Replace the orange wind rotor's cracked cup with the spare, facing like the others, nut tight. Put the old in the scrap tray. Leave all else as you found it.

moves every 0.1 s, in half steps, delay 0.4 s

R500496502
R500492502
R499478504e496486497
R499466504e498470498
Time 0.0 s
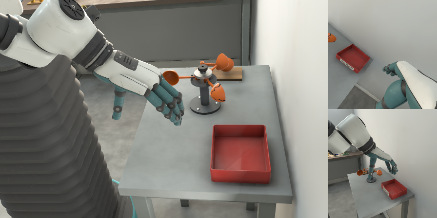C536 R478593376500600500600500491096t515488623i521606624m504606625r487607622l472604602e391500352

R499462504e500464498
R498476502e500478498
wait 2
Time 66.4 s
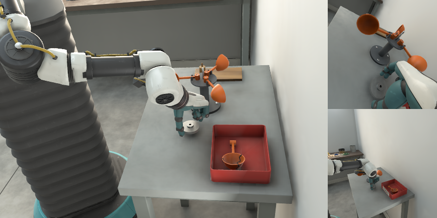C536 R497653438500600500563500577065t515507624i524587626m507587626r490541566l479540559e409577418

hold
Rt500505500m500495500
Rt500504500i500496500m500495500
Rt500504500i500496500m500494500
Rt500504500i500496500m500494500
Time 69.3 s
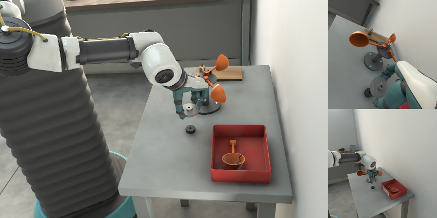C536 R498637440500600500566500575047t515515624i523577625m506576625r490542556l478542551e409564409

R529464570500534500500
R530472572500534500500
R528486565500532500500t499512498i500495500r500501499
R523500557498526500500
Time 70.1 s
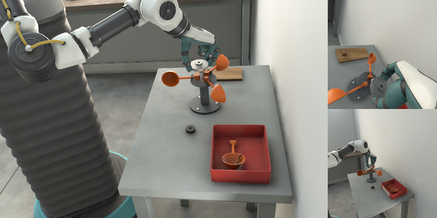C536 R509618464500600501590500543047t515515624i524577625m506576625r490542556l478542551e413582425

hold
hold
R499496504
R499500504498500498500
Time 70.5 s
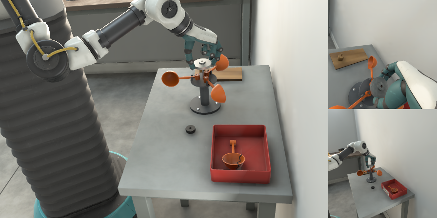C536 R511621469500600500593500536047t514514624i524577626m506576625r490543556l478542551e414590436

R501502504
R500504502
hold
R498502502
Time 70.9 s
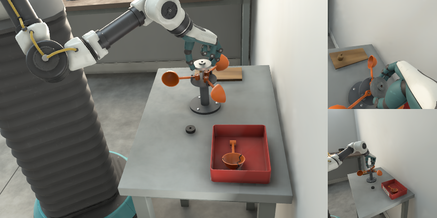C536 R511621469500600500593500536047t514514624i524577626m506576625r490543556l478542551e414590436

R498502502
R498504502t501512499
R500502502
hold
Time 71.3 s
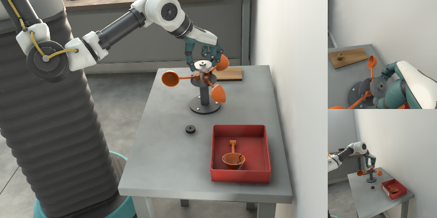C536 R511622469501600500593500536047t514514624i524577626m506576625r490543556l478542551e413590437

hold
hold
R498500502
R498504502
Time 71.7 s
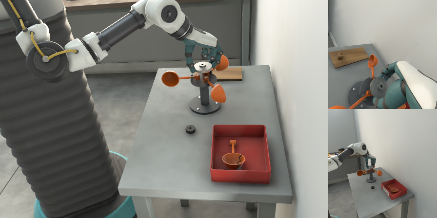C536 R511623469501600500593500536047t514514624i524577626m506576625r490543556l478542551e413591437

R498508502
R500508502
R500508502
R500508502
R498510502
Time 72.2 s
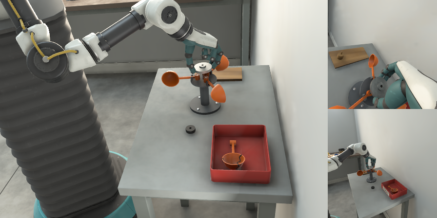C536 R511624469501600500593500536047t514514624i524577626m506576625r490543556l478542551e413591438

R498510502500500502500
R498508502
R500502502
hold
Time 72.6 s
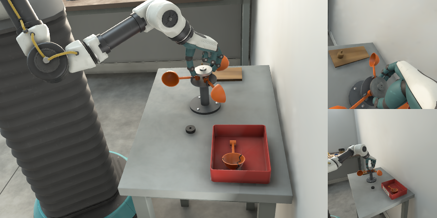C536 R511627469501600500593500536047t514514624i524577626m506576625r490543556l478542551e412592439

hold
Rt501507500i499498500m500496499
R498500502500498500500t500499500i500499500m500499500
R498498502t500498500i500502500m500502500
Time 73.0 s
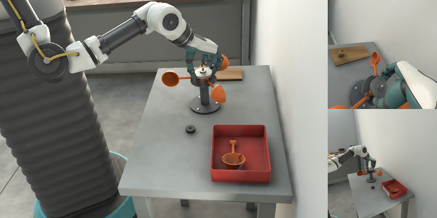C536 R511628469500600500593500536047t514514624i524577626m506576625r490543556l478542551e412592439

R500496502t500496500i500505500m500505500
R500486502t500492500i500511500m500511500r500499502l500499501
R500474502t500494500i500510500r500497503l500499503
R498460502t500497500i500505500r500498506l500499503
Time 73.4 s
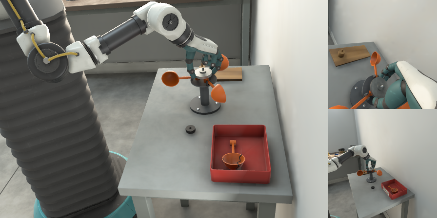C536 R511628469500600500593500536048t515513625i524577626m506576625r490543556l478542551e412592439

R496454497500498500500r500499504l501499506
R487460471500486500500
R473478443500472500500r500500502l501499504
R461502418500462500500r500500502
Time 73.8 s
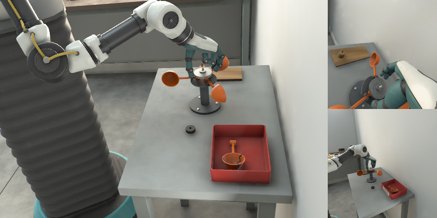C536 R511626469500600500593500537065t514506625i524587626m506586625r490541557l478541552e413592438

R456524411500458500500r500500502
R458546412500458500500r500500502l500500501
R465560421502462500500r500500502
R472576437500468500500r500500502
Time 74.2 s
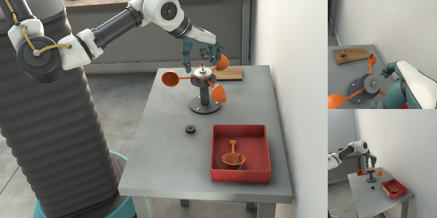C536 R508620463500600499589500546067t514506625i524588626m506587625r490540562l479540558e412581424

R479584456500478500500
R486582477500486500500
R493566491500492500500
R496546497
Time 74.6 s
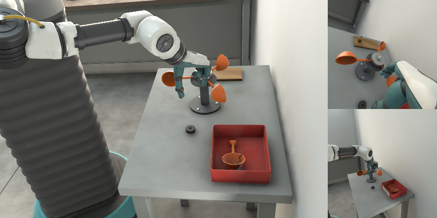C536 R500629444500600500572500569067t514506625i524587626m506588625r490540565l479539560e409559406

R498526502
R498510502
hold
hold
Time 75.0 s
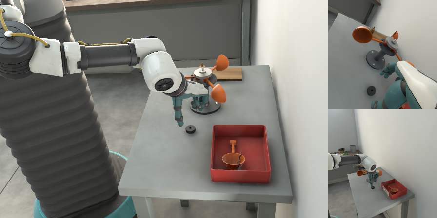C536 R497645438501600500563499577067t514506625i524587626m506588625r490540566l479539560e408570413

hold
R500504502t501511500i500489500m500488500
R499514504
R499522504t500510500i500489500m500489500
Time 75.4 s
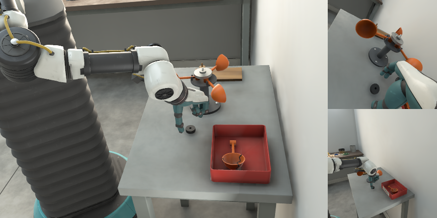C536 R497649438500600500563500578067t514506625i524587626m506587625r490540566l479539560e408573415

R499526504t500503500
R498522502t500503500
R500514502t500503500
Rt500503499i500497499m500497499l500500499
Rt500502500i500499500m500499500l501500500
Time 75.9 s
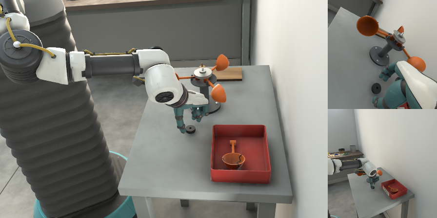C536 R497652438500600500563500578045t515516625i524577626m506576625r490540566l479539560e409576417

hold
Ri500501500m500501500
Rt500505500i500494500m500495500
hold
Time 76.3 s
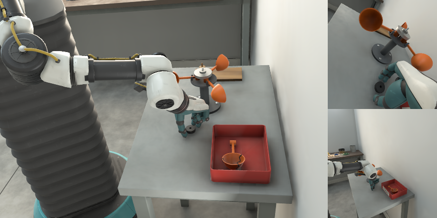C536 R497656438500600500563500578039t515520624i524573626m506573625r490540566l479539560e409579420

Rt500506500m500495500
Rt500505500i500494500m500495500
Rt500505500i500494500m500495500
Rt500505500i500494500m500495500
Rt500500499i500500499m500495500
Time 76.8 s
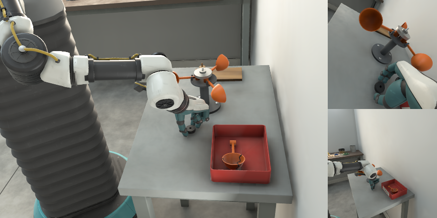C536 R497656438500600500563500578030t515524625i524569626m506569625r490540566l479539560e409579420

Rt500504499i499497499m500499499
Rt501509498i499494499m500498499r500500499l500500499
Rt501514497i499492499m500496498r500500497l500500497
Rt501511497i499493498m500496498
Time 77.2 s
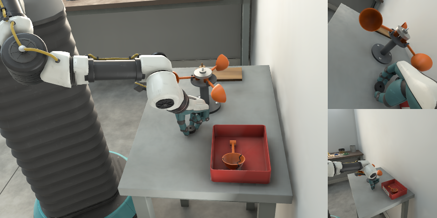C536 R497656438500600500563500578022t515527625i524564626m506564626r490540566l479539560e409579420

Rr500500497l501500497
Rr500500497
Rt501511497l500500498
Rt501512497r500500497l500500498
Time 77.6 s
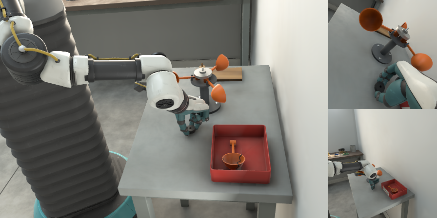C536 R497656438500600500563500578020t515528625i524563626m506563625r490540565l479539558e409579420

Ri499493498l500500498
R498488502r500501497l500501498
R498478502t502512497m500496499l500501498
R500466502r500501498
R501454504t502513497r500501498l500501499
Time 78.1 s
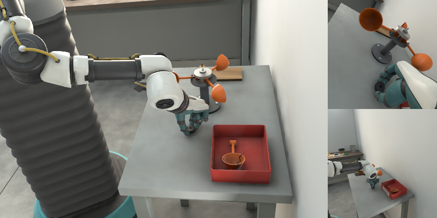C536 R497656438500600500563500578020t515528624i524563626m506563625r490540560l479539555e409579420

R505436509500504500500i499492498m499495498l500501499
R505422519500510500500r499501499
R511418532500514500500t502513497r499502499l500501499
R515422543500518502500
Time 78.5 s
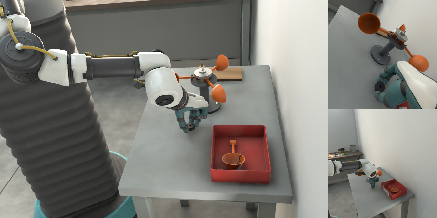C536 R497653438500600500563500578020t515528624i524563626m507563625r490541558l479540552e409576418

R520428550500524502500t502514496i498491497
R523434557500528500500
R524442561500528500500
R526448565502530500500
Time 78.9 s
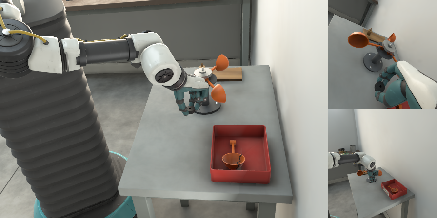C536 R499638441501600500568500574019t515528624i525563626m506563625r490542556l478542551e408566410

R529454568500532500500
R529462568500532500500
R525478559500528500500
R520492548500524500500
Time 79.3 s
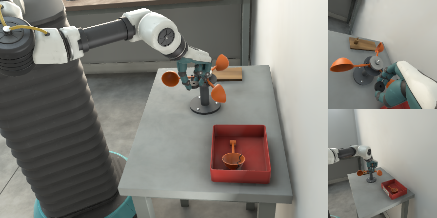C536 R503625452500600499580500560019t515529624i524563626m506563625r490543556l478542551e409567411

R511506528
R502512512
R498508502
hold
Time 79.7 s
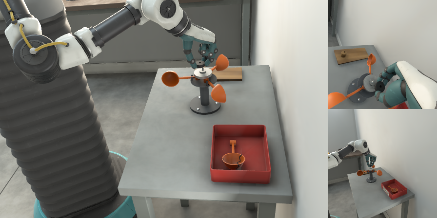C536 R509617465500600500591500541019t515529624i524563626m506563625r490543556l478542551e413584428

hold
hold
R498502502
R498506502
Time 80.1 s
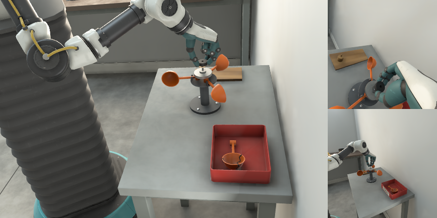C536 R511620469500600500593500536019t515529624i524563626m506563625r490543556l478542551e414589436

hold
R500502502
R500502502
R500502502
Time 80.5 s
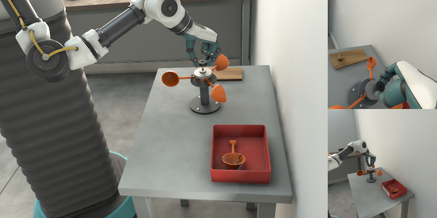C536 R511620469500600500593500536019t515529624i524563626m506563625r490543556l478542551e414589436

R498502502
R498502502
hold
hold
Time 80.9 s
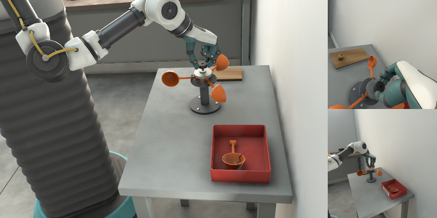C536 R511621469500600500593500536019t515529624i524563626m506563625r490543556l478542551e414590436

hold
R500500502
R500502502500502500500
R498500502500510500500
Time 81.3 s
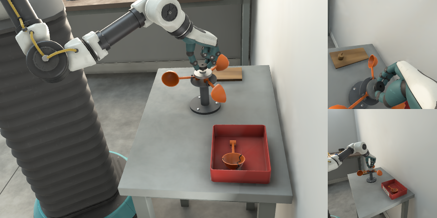C536 R511622469500600500593500536019t515529624i524563626m506563625r490543556l478542551e413590436

R498498502498518500500
R500498502498530500500
R500498502500542500500
R498498502500558500500
R500498502500572500500
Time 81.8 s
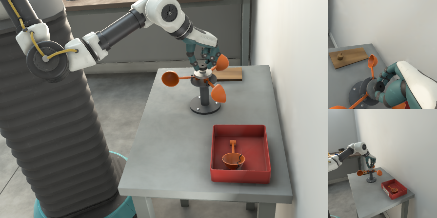C536 R511623469500600500594500533019t515528624i524563626m506562625r490543556l478542551e413591437

R500498502498588500500
R500498502498600502500
R500498502498606502500
R500498502498604500500
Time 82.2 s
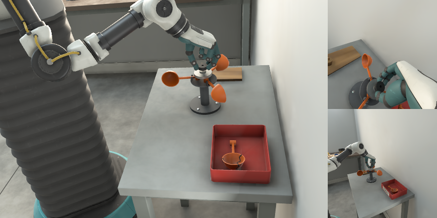C536 R511623469500600500600500505019t515528624i524563626m506562625r490543556l478542551e412596446

R500498502498576500500
R500498502498546500500
R500498500500520502500
Rt505514496i498491497
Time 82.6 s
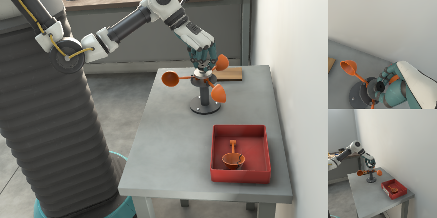C536 R510623469500600501580501440019t514528624i524563626m506562625r490543556l478542551e416600468

R500498500500500500500
hold
R495498503500498500500t503511498i499494498m500497499
R476498510500494500500t501504500i500498500m500499500
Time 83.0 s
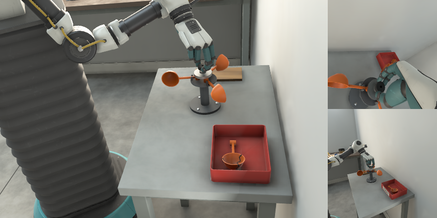C536 R510623469500600500551500414019t513528624i524563626m506563625r490543556l478542551e422598477

R457498513500488500500t499499500i500501500m500501500
R449500504500484502500t498494500i499500499m500502499
R460500487500482502500t499494500i498495498m500503499
R500500465502482502500m500503500
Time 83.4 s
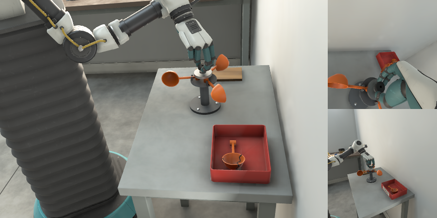C536 R510623469500600500551500414020t515528624i524563625m506562625r490543556l478542551e422598477

R544498455500484500500i499493499
R561498478500484500500i500499500m500501500r500498502l500499502
R552498515500484500500i500501500m500501500r500499504l500499503
R544496540500484500500r500499503l501497504
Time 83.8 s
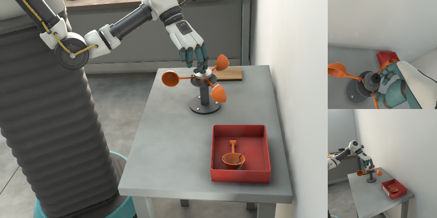C536 R503623468500600499560499420029t514525624i525573626m506565624r490543556l478542551e414602473

R535496555500484498500t509504501r500500502l501498503
R505496568500484498500t518509501r500500502l501499504
R474496569500484498500t520516500r500500502l501500502
R458500535500484500500t506507499r500500502l500500502
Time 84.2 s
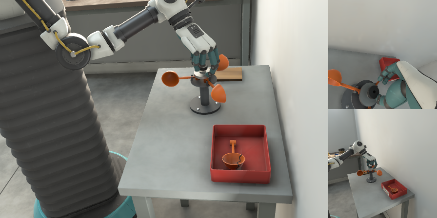C536 R512623463499600500569500427030t506522624i524567625m506567625r490542558l478541552e420598468

R462496496500484500500t498500500m500501501r500500502l500500502
R468496472500484500500r500500502
R468498462500486500500t497498500r500500502
R467502456498486502500m498494498
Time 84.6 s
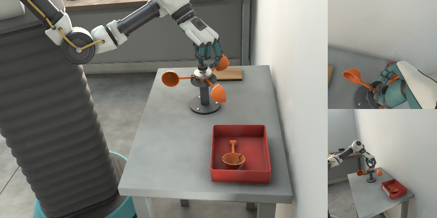C536 R514623475499600500577500436027t518526624i524568625m506567625r490541561l479539557e419599477

R466502460500486502500m497486497r500499501
R470502462500486502500m499485496r500499501
R481502466500486502500i497488499
R523500473500484502500i497487498m500501500r500500501
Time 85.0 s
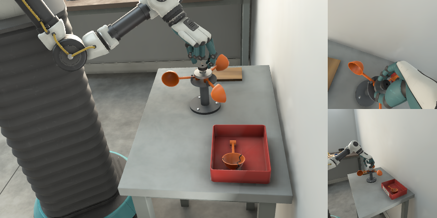C536 R509623473501600500584499446033t516526624i524568625m509580628r490541563l478539558e413602470

R564498482500484502500r500500501
R565496509500484500500i500500499m500504501l501500501
R542498538500484500500i501503501
R521498558500484500500i501503501
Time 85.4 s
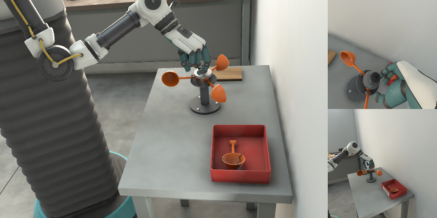C536 R504623464500600500590500456028t515526624i524572626m506564624r490540565l478539559e408601456

R507496564500484498500t509504501
R475496565503484496500t518507502
R447496552500486498500t519514501
R447500513500486500500t506507499
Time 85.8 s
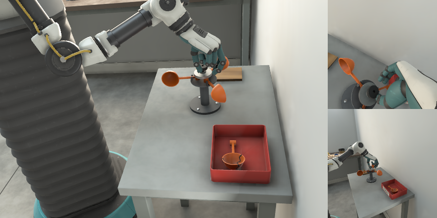C536 R515623465499600499594501467030t507522624i523567625m506568625r490540566l479539559e416598457

R469498479500484500500t498501499
R485498459500484500500t496498500
R490498454500484502500
R490500450500486502500m498492499
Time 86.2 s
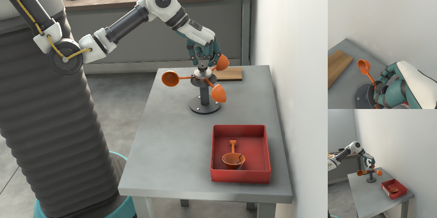C536 R510623476500600499598500478028t518525625i524568625m506568625r490540566l479539559e412601464

R488502451500486502500m497486498
R489502456498486502500i498494499m499485497
R498500463498486502500i497488499m499493498
R533498487500486502500i498486498m500501500
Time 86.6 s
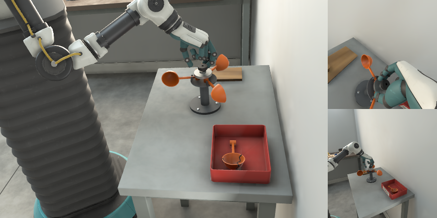C536 R507623472501600500600499491033t516526624i524568625m508580627r490540566l479539559e409599451

R565498513500484500500m501504501
R554496540500484500500i500500499
R521498554500484500500i501503500
R494498560500484500500i501503501
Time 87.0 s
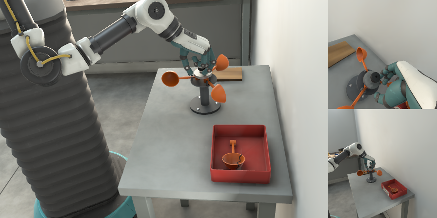C536 R507623462500600499600500501028t515525625i524572626m506564624r490540566l479539559e407593437

R480496559502484498500t509504500
R450496544502484498500t517509501
R430496519500486498500t516515499
R445500487500486500500t505506499
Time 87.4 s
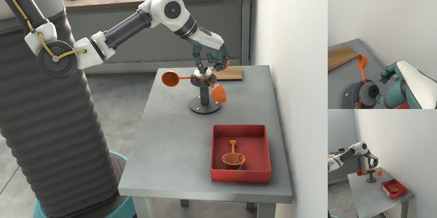C536 R516624467499600499599501513031t507521624i523566625m507568625r490540566l479539559e416594446

R485498469502484500500t498500500
R524498466500484502500
R541500470498486502500t497498500
R534500479498492500500m498495498
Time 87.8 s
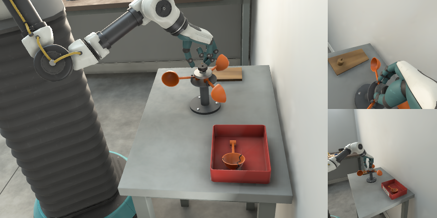C536 R507623475500600499597500525027t518526625i524568626m507568625r490540566l479539559e410597446

R513498492m498495498
R500494502500500500500m499499500
hold
R497496504
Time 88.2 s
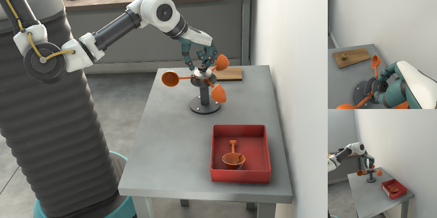C536 R509624470500600500593500536029t516526624i524568626m507572626r490540566l479539559e412591437

R496498497
R487498480500492500500
R482496462500484500500
R491496458500482500500
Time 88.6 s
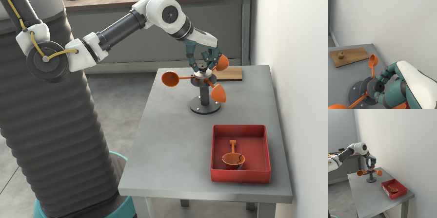C536 R511623469500600500593500537028t516525624i524568626m506568625r490540566l479539559e413591437

R510498465500482500500
R536500502500480500500i497487498
R552498541500480500500i498490498
R528496563500480500500i499498499
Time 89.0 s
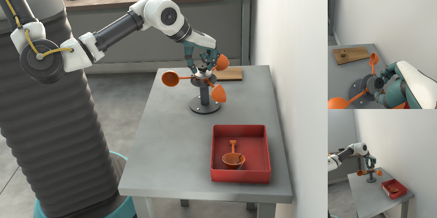C536 R509623465500600500591500542032t516525624i526576627m506568625r490540566l479539559e412586430

R492496560498480500500i501502500
R465496551500480500500
R452498545502480500500t509504501
R435496515502482500500t516509501
